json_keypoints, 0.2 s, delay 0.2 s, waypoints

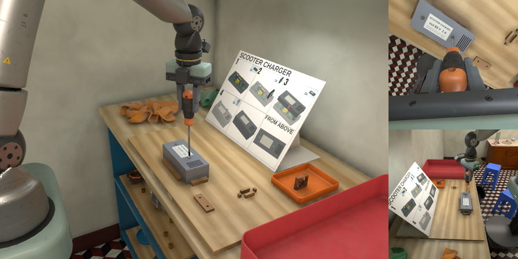R 502 121 1033, 0 0 -100, 61 -79 0, 32. Camera 119 -633 1391, 42 79 -45, 88 -47 1
{"arm": {"points": [501.9, 121.6, 1152.5, 486.3, 141.7, 1032.4, 517.6, 100.7, 1032.6]}}

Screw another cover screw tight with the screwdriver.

{"arm": {"points": [504.2, 120.8, 1152.7, 483.8, 122.0, 1032.6, 525.6, 120.0, 1032.8]}}
